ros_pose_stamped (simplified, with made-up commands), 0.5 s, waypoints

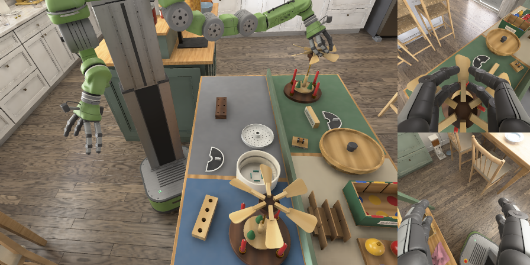R 391 -299 276, 31 -53 -79, -86 -50 0, 126, tips 18 -74 147, 18 74 147, -18 74 147, -18 -74 147. L 291 877 278, 67 21 -71, 31 -95 1, 15, tips 18 16 147, 18 -15 147, -18 -15 146, -18 15 146. Base. Camera 1062 -69 839, -67 21 -71, 37 93 -8
right_pose: {position: {x: 0.3905, y: -0.2990, z: 0.2757}, orientation: {x: 0.819, y: -0.472, z: 0.284, w: 0.162}}
right_gripper: {position: 0.1261}
right_thumb: {thumb_x: 0.0184, thumb_y: -0.0739, thumb_z: 0.1467}
right_index: {index_x: 0.0184, index_y: 0.0737, index_z: 0.1467}
right_middle: {middle_x: -0.0184, middle_y: 0.0737, middle_z: 0.1467}
right_ring: {ring_x: -0.0184, ring_y: -0.0737, ring_z: 0.1467}
left_pose: {position: {x: 0.2914, y: 0.8767, z: 0.2778}, orientation: {x: -0.912, y: -0.149, z: -0.377, w: 0.055}}
left_gripper: {position: 0.0149}
left_thumb: {thumb_x: 0.0184, thumb_y: 0.0155, thumb_z: 0.1469}
left_index: {index_x: 0.0184, index_y: -0.0153, index_z: 0.1467}
left_middle: {middle_x: -0.0184, middle_y: -0.0154, middle_z: 0.1464}
left_ring: {ring_x: -0.0184, ring_y: 0.0152, ring_z: 0.1465}
base: {forward: 0.0000, left: 0.0000, turn_left: 0.000}

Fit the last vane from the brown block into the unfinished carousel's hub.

right_middle: {middle_x: -0.0184, middle_y: 0.0736, middle_z: 0.1467}
left_pose: {position: {x: 0.2898, y: 0.8726, z: 0.3060}, orientation: {x: -0.912, y: -0.149, z: -0.377, w: 0.055}}
left_gripper: {position: 0.0156}
left_thumb: {thumb_x: 0.0184, thumb_y: 0.0158, thumb_z: 0.1469}
left_index: {index_x: 0.0184, index_y: -0.0159, index_z: 0.1467}
left_middle: {middle_x: -0.0184, middle_y: -0.0159, middle_z: 0.1470}
left_ring: {ring_x: -0.0184, ring_y: 0.0157, ring_z: 0.1471}
base: {forward: 0.0000, left: 0.0002, turn_left: 0.000}
